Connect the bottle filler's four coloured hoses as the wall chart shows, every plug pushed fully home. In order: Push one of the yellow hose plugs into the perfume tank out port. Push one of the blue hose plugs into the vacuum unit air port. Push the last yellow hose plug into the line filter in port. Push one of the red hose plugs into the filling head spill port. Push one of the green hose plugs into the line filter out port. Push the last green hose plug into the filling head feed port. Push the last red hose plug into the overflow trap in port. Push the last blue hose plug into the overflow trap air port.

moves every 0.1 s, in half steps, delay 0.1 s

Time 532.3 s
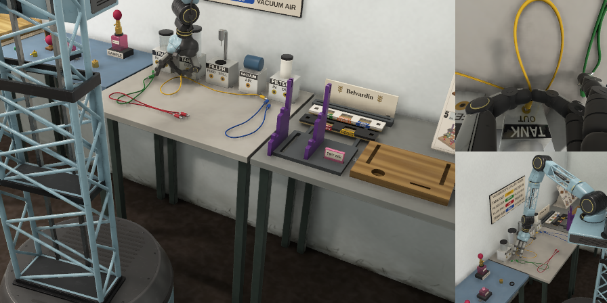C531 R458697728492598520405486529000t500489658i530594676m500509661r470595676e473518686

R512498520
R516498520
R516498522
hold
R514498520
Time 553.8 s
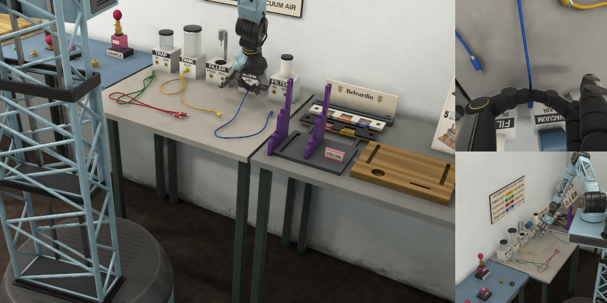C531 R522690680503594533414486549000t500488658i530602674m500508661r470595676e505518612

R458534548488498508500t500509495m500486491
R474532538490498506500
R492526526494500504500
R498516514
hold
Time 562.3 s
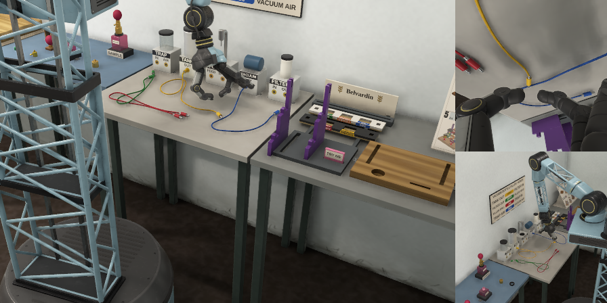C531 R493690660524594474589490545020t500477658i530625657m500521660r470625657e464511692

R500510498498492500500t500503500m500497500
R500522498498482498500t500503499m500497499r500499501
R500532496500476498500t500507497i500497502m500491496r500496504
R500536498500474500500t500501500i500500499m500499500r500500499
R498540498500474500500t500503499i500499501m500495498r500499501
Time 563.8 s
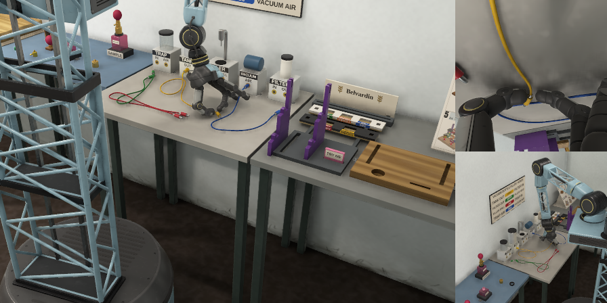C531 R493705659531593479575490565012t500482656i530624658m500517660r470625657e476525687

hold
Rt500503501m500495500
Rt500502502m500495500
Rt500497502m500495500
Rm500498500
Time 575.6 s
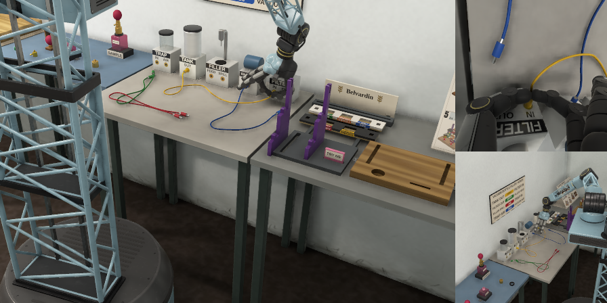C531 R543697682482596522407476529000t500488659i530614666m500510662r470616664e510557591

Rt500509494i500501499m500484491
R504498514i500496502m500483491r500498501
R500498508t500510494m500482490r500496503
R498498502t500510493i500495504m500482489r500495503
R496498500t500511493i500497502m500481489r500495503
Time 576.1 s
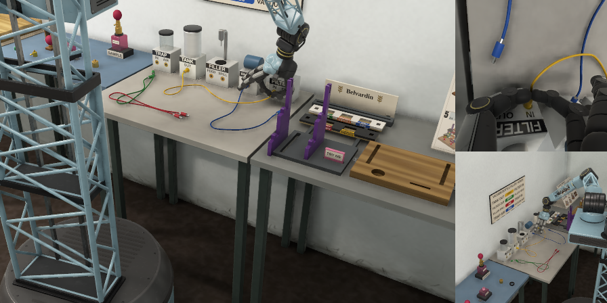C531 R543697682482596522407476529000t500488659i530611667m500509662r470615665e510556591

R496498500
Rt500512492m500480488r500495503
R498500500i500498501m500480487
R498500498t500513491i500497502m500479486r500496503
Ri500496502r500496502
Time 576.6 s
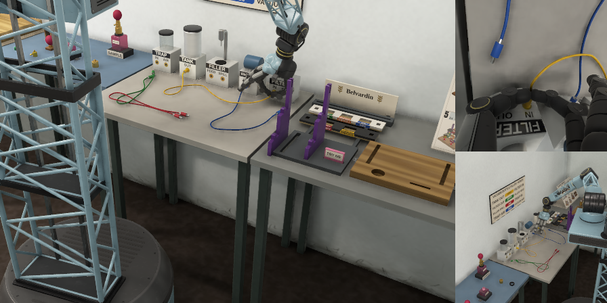C531 R543697682482596522407476529000t500488660i530607670m500508662r470607670e510556590

R498500500i500496502r500496502
Rt500509493i500503498m500486490r500502498
Rt500499497i500513492m500499495r500513492
Rt500493499i500516489m500508498r500519487
Rt500492499i500515489m500510499r500517488
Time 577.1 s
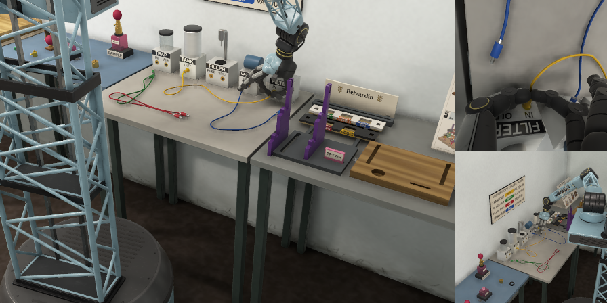C531 R543697682482596522407476529000t500487659i530611667m500509660r470612667e510556590

R500498498t500492499i500511492m500510500
Rt500496499m500505500
Rt500499500m500501501
hold
Ri500501499m500499500
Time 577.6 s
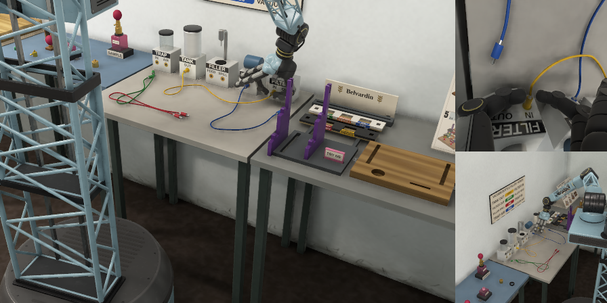C531 R543697682482596522407476529014t500480658i530624658m500518661r470625657e510556590

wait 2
R498486498498500494500t500497500m500503500
R498472496496500486500
R496458496494500482500
R490456492494500480500e494414514
R472454484506502484500e488418482
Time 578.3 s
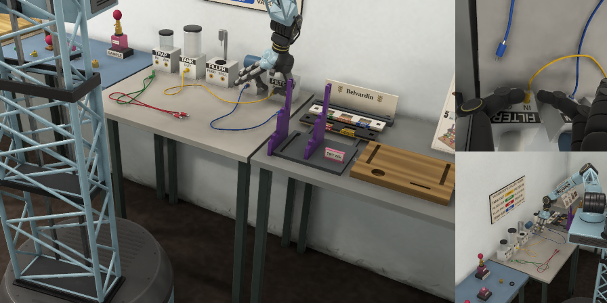C531 R542691682491598519406486530019t500477658i530623658m500520660r470625657e509547592

R456458474516502488500e484432452
R458472476518504494500e486454454
R472488488512506496500e492476474
R484498496510508498500e494482488
R486498496508508498500e496482500
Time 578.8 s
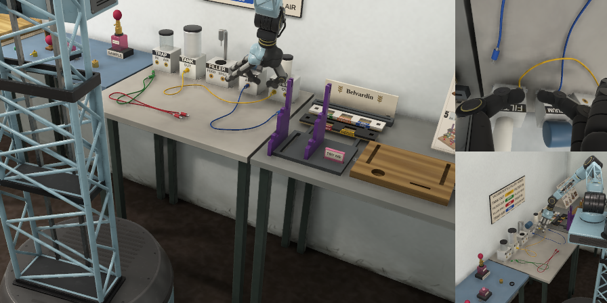C531 R535684678501596529406491532020t500477658i530623658m500520660r470625657e507531586

R484496492508508498500
R484496496508508498500
R486498496508508496500
R486498496508508496500
R484496496508508496500
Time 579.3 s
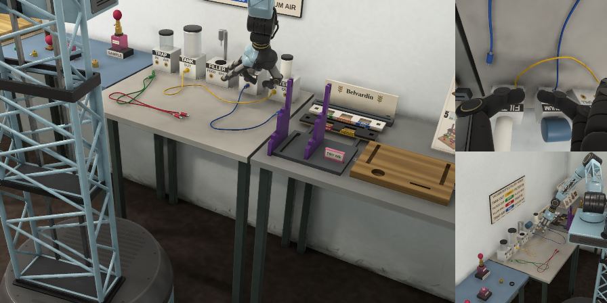C531 R531683677505593536408491538020t500477658i530623658m500520660r470625657e505525588

R474502496508506500500
R474502496508506500500e488452600
R484498494508508498500e482452616
R488490492510514494500e474450632
R474492492512518492500e474466618
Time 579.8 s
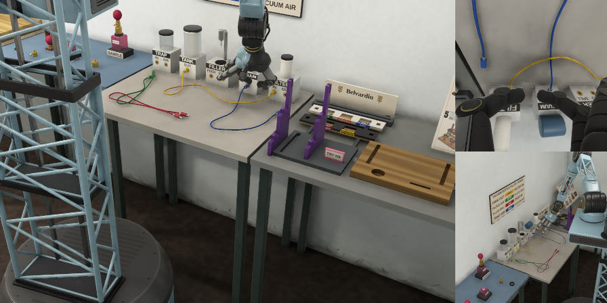C531 R527683676510590542411489543020t500477658i530623658m500520660r470625657e503512611

R468494486512522490500
R468494486512522490500
R464496488512522490500
R450500486514528490500
R434500484514538488500
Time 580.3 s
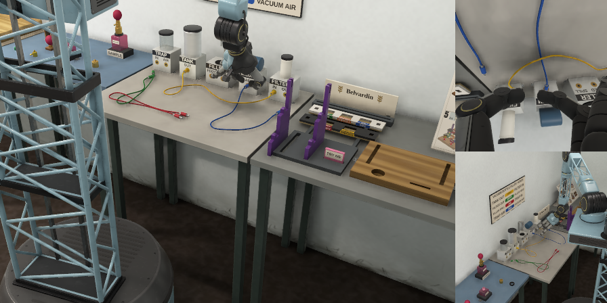C531 R519681673525584549419490558020t500477658i530623658m500520660r470625657e498507631

R422500480512546488500
R414500478506552490500e496540564
R408502476504556492500e498548562
R402504474502560494500e498560564
R398506474502564494500e498574564
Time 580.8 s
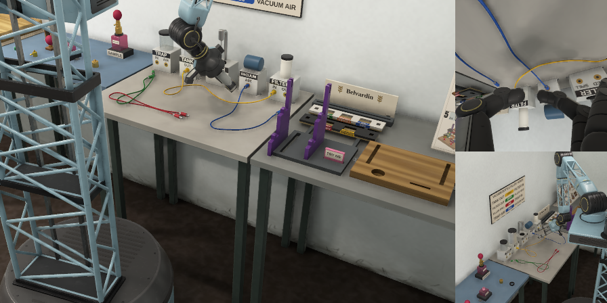C531 R500681667550577539450490586020t500477658i530623658m500520660r470625657e497515645

R396508476500566498500e498574558
R398510476500566504500e498564546
R402510478500564514500e502540522
R404514480500562524500e508522496
R412516482504562534500
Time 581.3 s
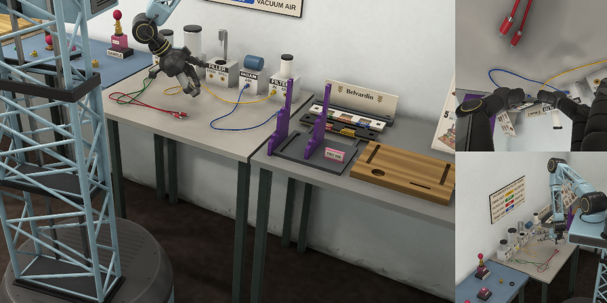C531 R475683659560580507503489599020t500477658i530623658m500520660r470625657e497530657

R418518482510562538500
R430520486514558534500e530506426
R442524490514552528500e528524428
R462524496510544518500e520532448
R478522500504534508500e516530470
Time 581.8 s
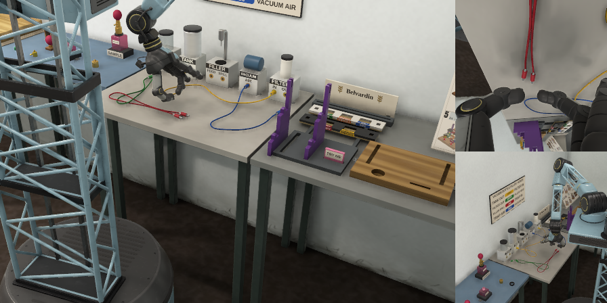C531 R457688654536593489552489585020t500477658i530623658m500520660r470625657e502533645

R490514502502520502500e506520492
Re502508498
hold
hold
hold
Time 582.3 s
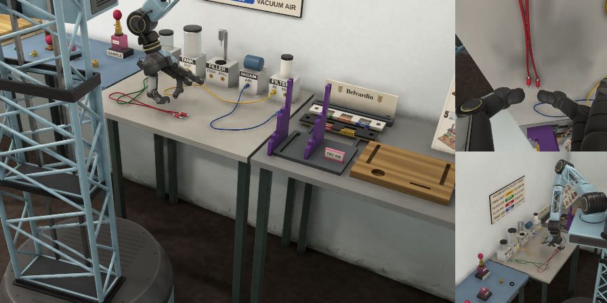C531 R455690654533593486562489578020t500477658i530623658m500520660r470625657e504537641

R500518498500494500500t500503500m500497500
R500536498500490500500t500504498i500500499m500495498r500499501
R500552498500488500500t500503500i500501498m500499500r500500499e504550512
R502556500500488500500t500502499i500502498m500497499r500499500e504558506
R500550498t500505498i500501499m500493497r500497503e504550504
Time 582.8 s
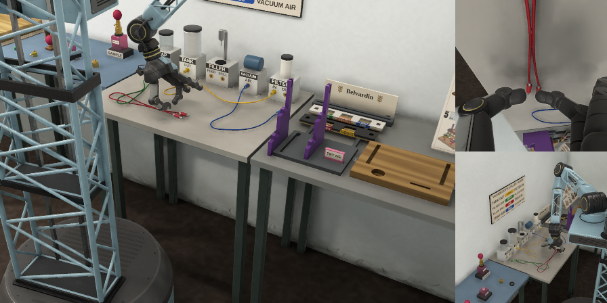C531 R456698653534593488557489581014t500480657i530620661m500518659r470623658e504543643

R500538498t500499500i500505496m500499500r500503497e502536504
R500522500t500499501m500502501e500522502
R500512500500500500500e502514496
R500506500i500504496e500506500
Rm500502501e500508498
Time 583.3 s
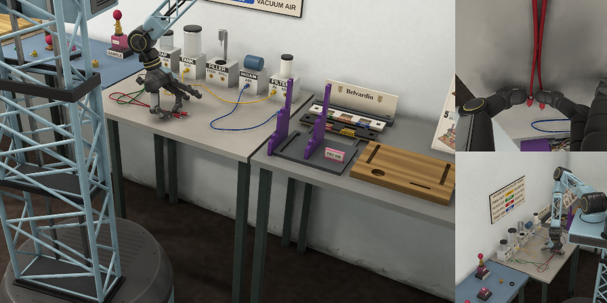C531 R456705653534593489555490583011t500482656i530623659m500516659r470624657e504551644

Rt500500502i500502498m500500501
Rt500503502m500496501
hold
Rt500503502m500496501
Rt500503501m500501500
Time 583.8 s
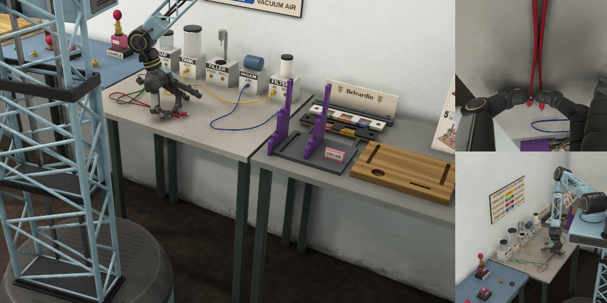C531 R456705653534593489555490583007t500484657i530622660m500515660r470625657e505551644

R500506500t500503501m500501500
Rt500503501
Rt500503501
hold
Rt500503501
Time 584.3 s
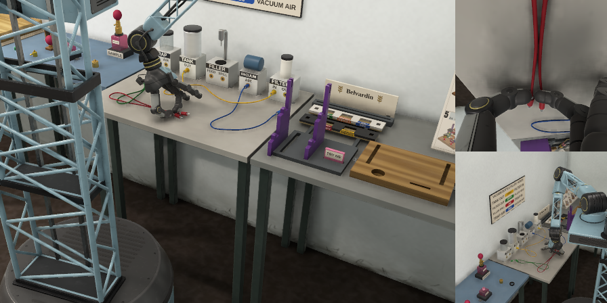C531 R456705653534593489555489583003t500489657i530622660m500516659r470625657e505551643

hold
Rt500502501
Rt500502501
Rt500502501
Rt500498501
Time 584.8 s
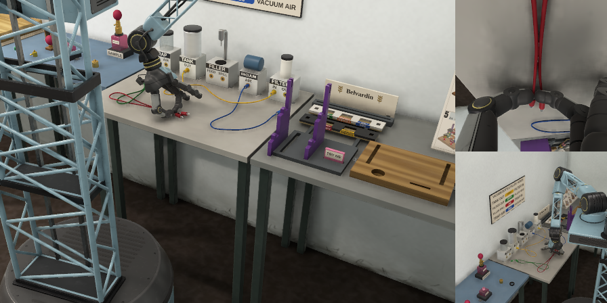C531 R456705653534593489555489583000t500492657i530622660m500516659r470625657e505551643

Rt500503498i500501499m500490496r500497503
Rt500509493i500497502m500481489r500493506
Rt500514490i500494505m500475484r500493506
Ri500493506r500492506
Ri500494505r500492506
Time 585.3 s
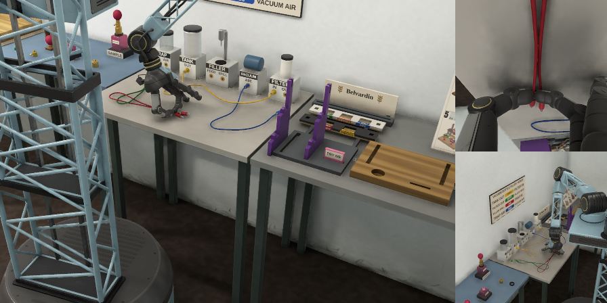C531 R456705653534593489555489583000t500492657i530616664m500515659r470619662e505551643

Ri500493505r500492506
Rr500492505
Ri500493505r500492505
Rm500475484r500492505
Rr500492505
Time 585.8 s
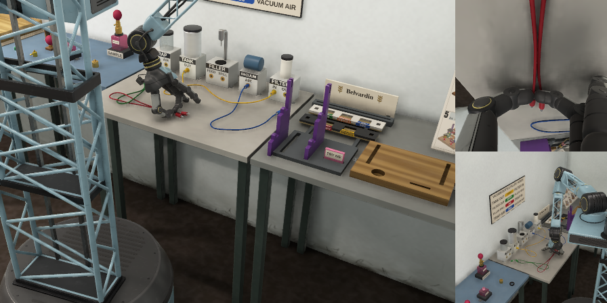C531 R456705654534593490555488583000t500492657i530614666m500515659r470606670e505552643

R500494498r500492504
R500482500
R502462502498496500500
R506446508498492500500t500514490m500476485r500496502e494438504
R508446512500484500500t500511493i500499500m500481489r500494502
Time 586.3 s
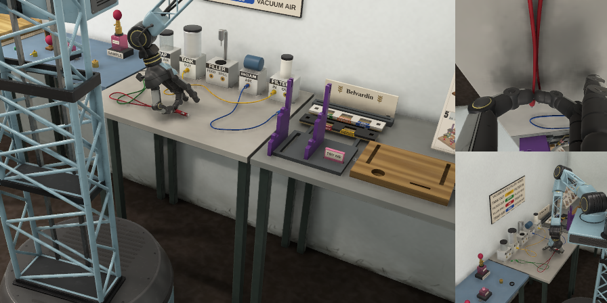C531 R456700654535593490554489584000t500492657i530606671m500515659r470597675e504548644

R512460516502476498500t500508495i500499500m500486493r500494503
R514474518504474498500t500507496i500501499m500488494r500497501
R514482520504478498500t500509494i500505497m500485492r500501500
R510490512502486500500t500511493m500483490r500502499
hold
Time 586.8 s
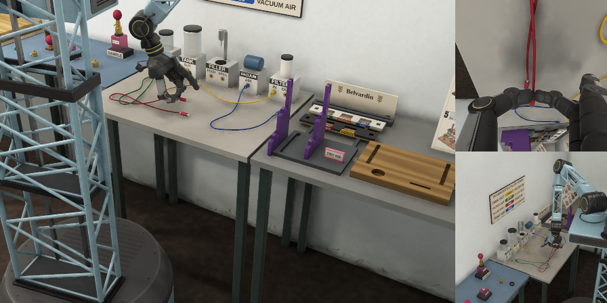C531 R459691658537593499538486592000t500492658i530602674m500514660r470592677e502535645

Rt500507495m500488493r500499500
R500500500m500487493r500500499
Rr500501500
R504496506500496498500e500496500
R512488516500484496500e494484508
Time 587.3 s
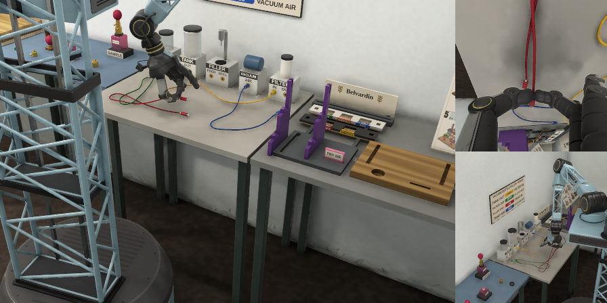C531 R459691658536593499536487592000t500492658i530606672m500514660r470594677e502534645

R522482526498472490500e486478526
R530482536496462480500t500508494i500502499m500486492e476486556
R536486544496456474500t500508495e472496568
R542488552498450470500e470504570
R546490554500446474500m500487493e474496554
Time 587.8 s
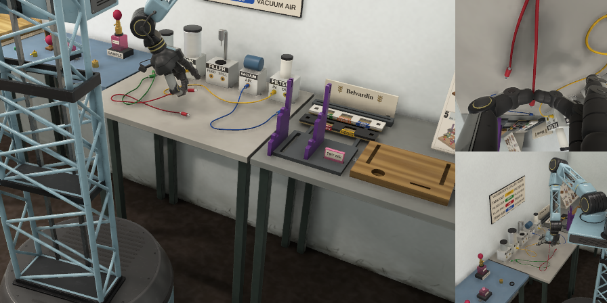C531 R466687667548587510506486599000t500492658i530607671m500514660r470594677e498531654

R546494556502440482500t500509494m500485491e482486528
R548498560502438492500t500511493m500482490r500500499e488468506
R548502560502438498500t500512492m500480488e494460490
R548506560500438504500t500514490m500477485e498454478
R546512558494438510500t500516489m500475483r500501500e498448472
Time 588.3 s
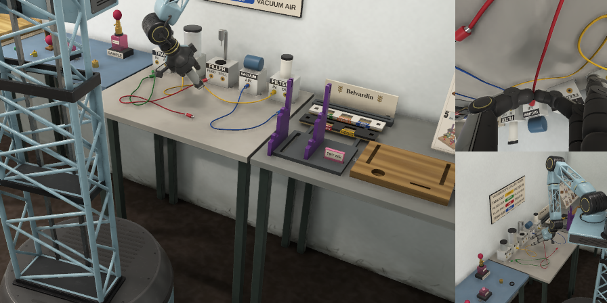C531 R478687683545582536455486588000t500492658i530608670m500514660r470594676e494525661

R546516558488440516500t500516488m500474482e490442484
R542520556484444522500e474450514
R540524554480448522500e474466526
R536532548480454518500e492494512
R532534540484462512500e514516486
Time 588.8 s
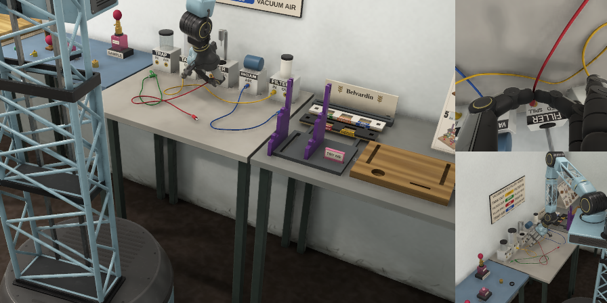C531 R488692697514591540420486558000t500492658i530608670m500514660r470595676e489514661

R524532528490474506500e522528478
R516522520496486502500e516526486
R506512512500494502500e508514494
R500504504m500474483e504506496
Rt500513491i500499501m500479487r500497501e502498496
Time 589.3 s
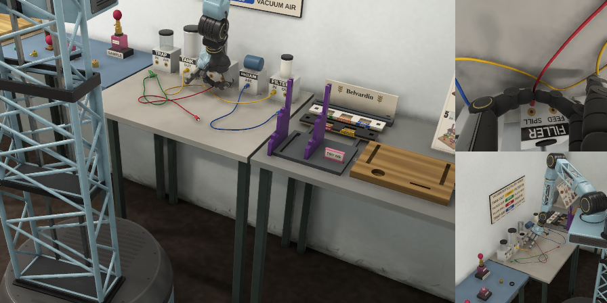C531 R492698703503593536412486545000t500492658i530608670m500514660r470595676e492519659

Rt500509493i500497502m500484491r500495502
Rt500508495i500498501m500487493r500497501
Rr500500499
Ri500502499r500502499
R500498502498500500500
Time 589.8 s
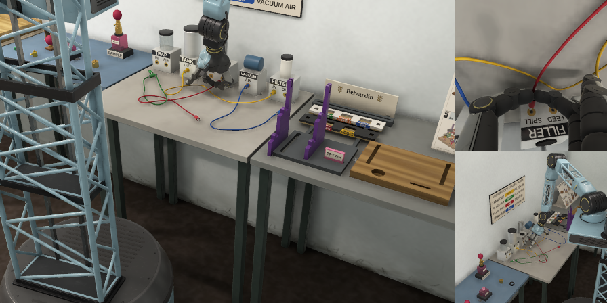C531 R492698702503593536412485545000t500493658i530602674m500513660r470591677e493519659

R502498506494496502500r500502500
R506496510492494502500r500501500
R508496510490492504500i500503498
R504494510492494504500
R506496508
